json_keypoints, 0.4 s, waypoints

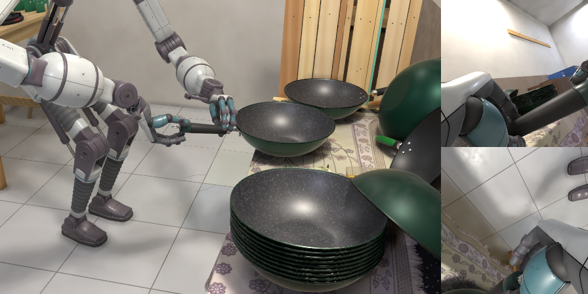R 553 -163 671, 70 69 -19, -35 11 -93, 44, tips 21 26 153, 30 91 154, 6 90 155. L 656 -55 652, 42 -67 -61, -58 32 -75, 23, tips 22 -37 153, 30 -80 155, 6 -81 154. Base. Camera 1251 -1411 1347, -36 81 -46, 91 42 2
{"right": {"points": [469.0, -245.5, 694.0, 564.8, -166.7, 701.1, 542.0, -159.9, 641.4], "thumb": [21.2, 25.7, 153.2], "index": [29.6, 90.6, 154.3], "middle": [5.7, 90.1, 154.9]}, "left": {"points": [606.0, 26.1, 725.0, 643.5, -47.8, 635.6, 668.3, -61.7, 667.8], "thumb": [21.9, -37.1, 153.0], "index": [29.8, -80.0, 154.7], "middle": [5.9, -80.8, 154.3]}, "base": [0.0, 0.0, 0.000]}

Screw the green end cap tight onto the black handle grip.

{"right": {"points": [469.1, -246.5, 693.8, 564.1, -167.4, 699.1, 542.6, -161.0, 642.8], "thumb": [21.2, 28.7, 153.2], "index": [29.7, 87.6, 154.3], "middle": [5.7, 86.1, 153.9]}, "left": {"points": [606.0, 25.9, 724.5, 647.9, -50.4, 640.7, 664.1, -59.4, 661.7], "thumb": [25.0, -57.4, 147.0], "index": [29.2, -66.2, 150.5], "middle": [6.0, -75.4, 152.1]}, "base": [0.0, -0.1, 0.000]}
